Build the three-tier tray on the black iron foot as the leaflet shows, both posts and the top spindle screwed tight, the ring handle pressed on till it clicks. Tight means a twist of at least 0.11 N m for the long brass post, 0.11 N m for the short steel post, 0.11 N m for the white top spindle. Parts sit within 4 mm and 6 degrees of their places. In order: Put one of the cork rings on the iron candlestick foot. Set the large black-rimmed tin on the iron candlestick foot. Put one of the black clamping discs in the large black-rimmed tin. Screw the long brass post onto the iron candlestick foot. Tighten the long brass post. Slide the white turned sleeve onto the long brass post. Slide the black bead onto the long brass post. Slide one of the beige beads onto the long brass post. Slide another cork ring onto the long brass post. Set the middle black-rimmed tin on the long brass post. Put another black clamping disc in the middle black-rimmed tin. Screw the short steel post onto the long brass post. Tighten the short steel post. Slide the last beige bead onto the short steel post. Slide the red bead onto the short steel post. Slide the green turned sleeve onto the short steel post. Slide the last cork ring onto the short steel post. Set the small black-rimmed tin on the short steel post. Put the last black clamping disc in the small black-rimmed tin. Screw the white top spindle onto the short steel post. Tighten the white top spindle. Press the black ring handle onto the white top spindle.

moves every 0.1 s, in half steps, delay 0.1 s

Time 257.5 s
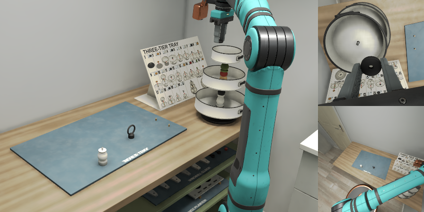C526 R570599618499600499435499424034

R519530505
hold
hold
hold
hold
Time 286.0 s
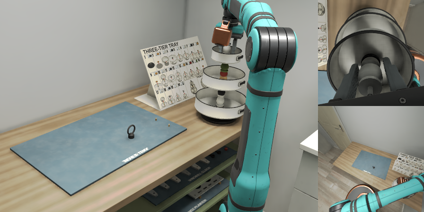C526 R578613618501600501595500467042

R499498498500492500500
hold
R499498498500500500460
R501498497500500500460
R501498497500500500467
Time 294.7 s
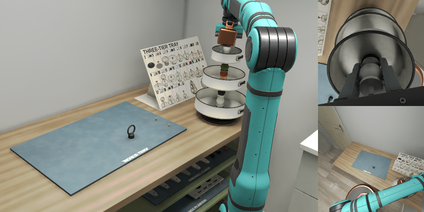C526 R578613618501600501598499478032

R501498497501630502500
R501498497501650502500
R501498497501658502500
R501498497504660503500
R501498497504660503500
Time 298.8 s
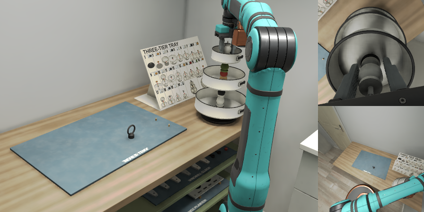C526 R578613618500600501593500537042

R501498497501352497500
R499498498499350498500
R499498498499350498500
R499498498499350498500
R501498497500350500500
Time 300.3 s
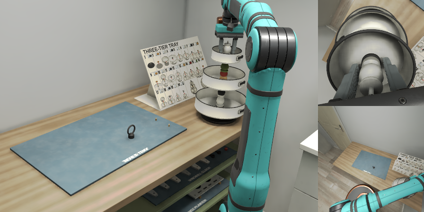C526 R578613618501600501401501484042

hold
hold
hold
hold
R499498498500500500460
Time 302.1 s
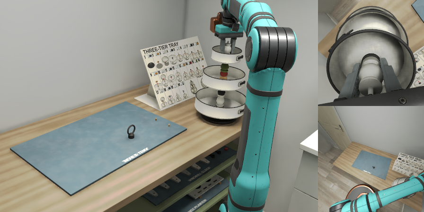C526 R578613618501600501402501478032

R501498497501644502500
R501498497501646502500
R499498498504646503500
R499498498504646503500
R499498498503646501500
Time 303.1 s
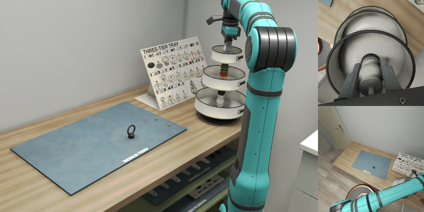C526 R578614618501600500506500600032

R500498500503558501500
R502498499503538501500
R502498499503526501500
R502498499503516501500
R502498499502512499500
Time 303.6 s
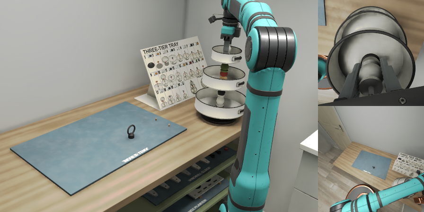C526 R578614618500600500538500592032

hold
hold
hold
hold
R502498499502502499514
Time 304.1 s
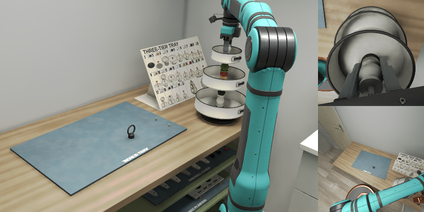C526 R578614618500600500542500591032

hold
R499498498502500499500
hold
R499494498
R501478497
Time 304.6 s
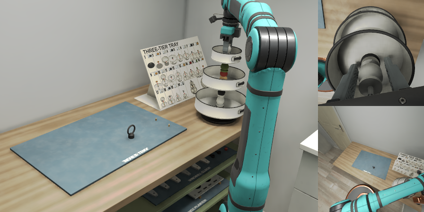C526 R578614618501600501542499591046

R501456497498500501500
R500422496
R497396495498498501500
R488382491500496500500
R475386484500490500500
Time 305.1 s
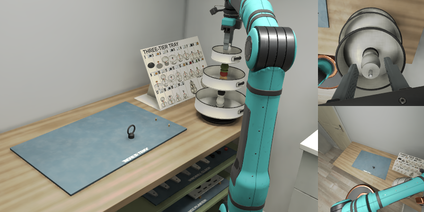C526 R578603618500600500542500591046

R454412471500484500500
R433444457500474500500
R413488443500468500500
R400524434501462502500
R393554431499460503500
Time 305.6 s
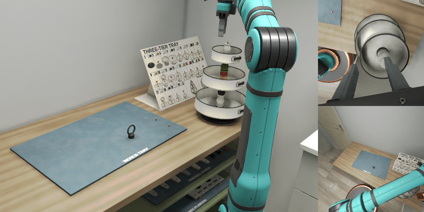C526 R568590612501600500529500596046

R390570429499458503478
R390578429498458501500
R389582427500458500500
R390584429500458500500
R390586429501458502500
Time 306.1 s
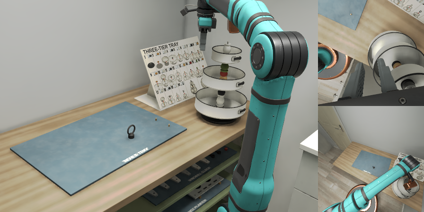C526 R547604599501600500503500600024

R391586430501458502500
R391588430499458503500
R393590431499460503500
R396594432498460501500
R397596434500462500500
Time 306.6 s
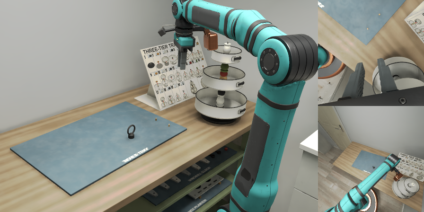C526 R526620586501600500476500597024

R397598434501462502500
R397598434501462502500
R399598433499460503500
R397598434499460503500
R397598434498460501500
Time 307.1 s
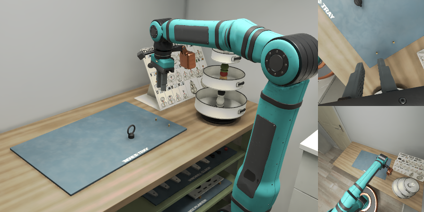C526 R507639574501600500452500588024

R397598434498462501500
R400596434500462500500
R408586441501466502500
R420576446501470502500
R438558459499476503500
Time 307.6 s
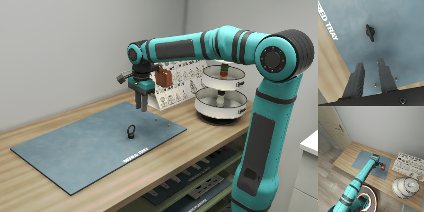C526 R488657563501600500432501573024

R456542470499482503500
R474524482
hold
hold
hold
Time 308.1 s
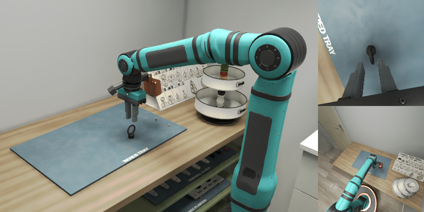C526 R481664558500600500425500566024

hold
R501512497
R499530498500498500500
R499554498
R499570498
R501570497
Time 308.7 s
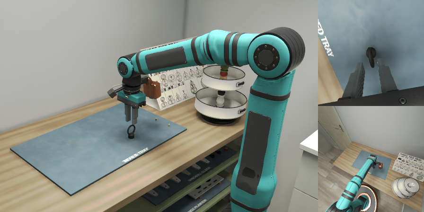C526 R480668558500600500425500566024

R503562496
R504540498
hold
R502506499
hold
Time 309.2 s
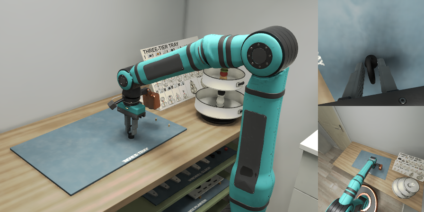C526 R480679558500600500425500566024

hold
R502498499500500500476
hold
hold
hold
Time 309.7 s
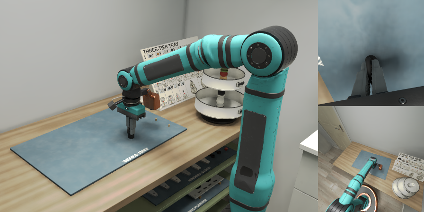C526 R480679558500600500425500566005

R502494499
R508480502
R519460510
R539434522
R561414535
R578400546
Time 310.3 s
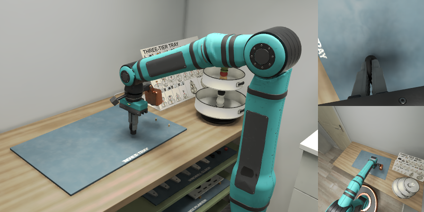C526 R483673560500600500425500566005

R589392554500502500500
R593388556
R596386559
R596384559502502499500
R598384558
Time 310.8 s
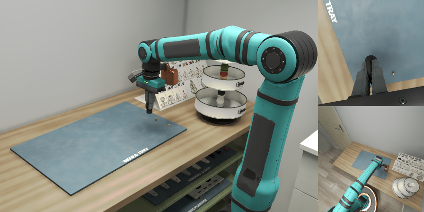C526 R499654570499600499425500566005

R598386558
R598386558501502497500
R596386559
R596386559
R596386559499502498500
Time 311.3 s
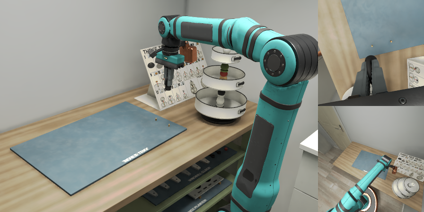C526 R517632581500600500426500567005

R599386559
R603390562500504500500
R604396564
R607400564
R607402566501502497500
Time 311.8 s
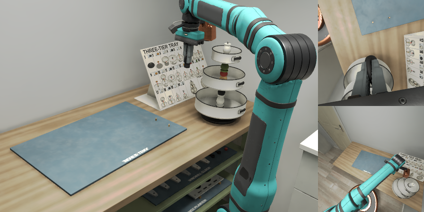C526 R536612593499600500427500568005

R610400567501502497500
R610402567
R611404569
R611408569500502500500
R612418571
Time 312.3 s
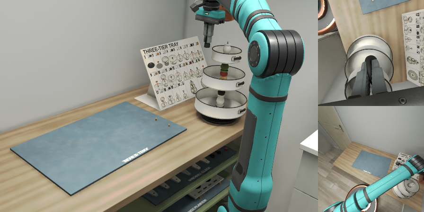C526 R556594605500600500428500569005

R611430569
R607460564501502497500
R595488557501502497500
R574512543
R551522531
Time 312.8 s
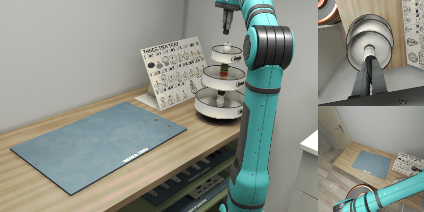C526 R576585618500600500429500570005

R530518518
hold
hold
hold
hold
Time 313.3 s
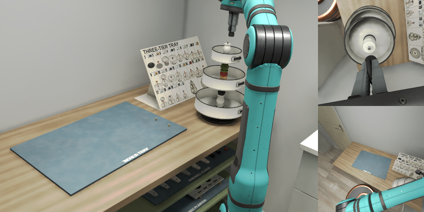C526 R581588621500600500429500570005

R491502489
R483506482
R478514476
R480518477
R487522484
R492522490
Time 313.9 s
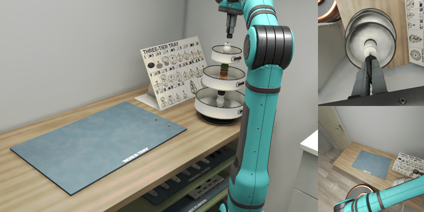C526 R579589619500600500429500570005

R498524496
R499524498
R501518497
hold
hold
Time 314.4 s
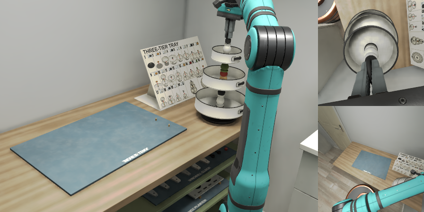C526 R578594618500600500429500570005

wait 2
R499506498
R499514498
R499518498
R499524498
R499526498
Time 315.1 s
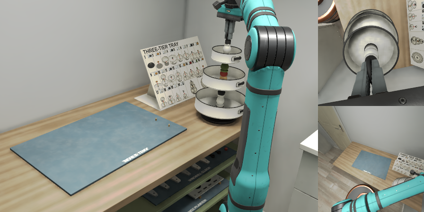C526 R578595618500600500429500570005

R499526498
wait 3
R500514500
R500502500
R500496500
R499492498
hold
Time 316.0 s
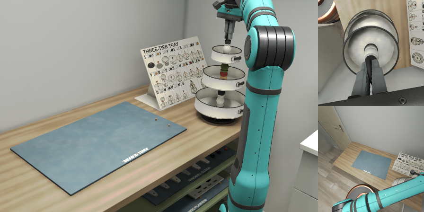C526 R578595618500600500429500570005

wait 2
R501494497
R501496497500500500540
R501498497500500500540
R499498498500500500540
R499500498500500500525
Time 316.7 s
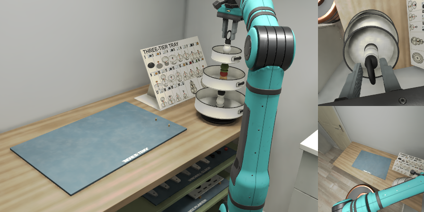C526 R578595618500600500429500570042

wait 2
R501496497
R501482497
R501466497
R500446491
R499432482
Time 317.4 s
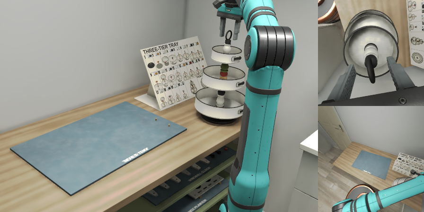C526 R578593618500600500429500570056

R500434459
R501444431
R500460402
R502472380
R501482378
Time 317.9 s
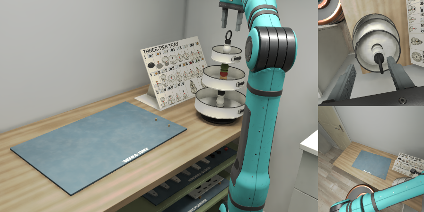C526 R578583610500600500429500570056

R503488389
R501492410
R500494434
R499496457
hold
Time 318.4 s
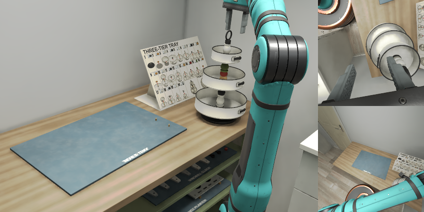C526 R578580590500600500429500570056

R500498488
hold
hold
hold
hold
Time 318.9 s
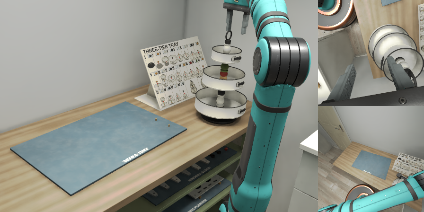C526 R578580588500600500429500570056

hold
hold
hold
hold
hold
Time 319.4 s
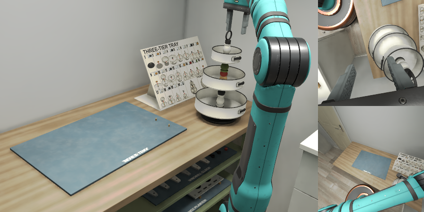C526 R578580588500600500429500570056

done
